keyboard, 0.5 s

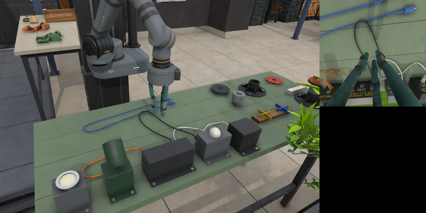R 18 500 726, 1 100 -1, 45 0 89, 27. Base. Camera 1391, 2 55 84, 100 -4 0

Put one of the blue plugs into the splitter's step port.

> d59 f5 w126 q41
